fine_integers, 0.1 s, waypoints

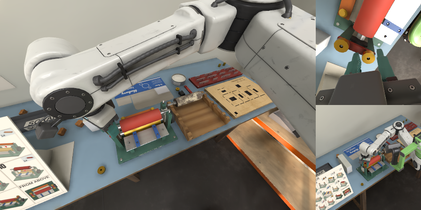R 724 238 162, 0 0 -100, -81 -59 0, 36. Base. Head -25 50. Camera 512 162 479, 58 -27 -76, -43 -91 0
72355,23789,16166,-27968,14305,28,3573,0,0,0,-4391,8699

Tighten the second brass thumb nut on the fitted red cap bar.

72356,23796,16247,-27864,14476,39,3373,-17,8,-3,-4337,8706
